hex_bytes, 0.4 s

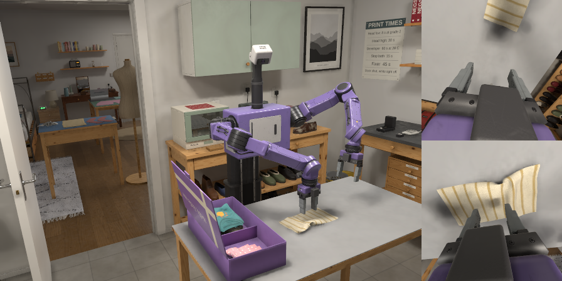R 413 726 1353, 0 100 0, -89 0 -45, 58. L 633 625 1471, -14 98 -10, -57 0 82, 80. Base. Camera 786, -1 27 96, 100 5 0

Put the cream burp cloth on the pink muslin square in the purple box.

7F67FF93D7FD7F97D0635800800800800800800267800800800
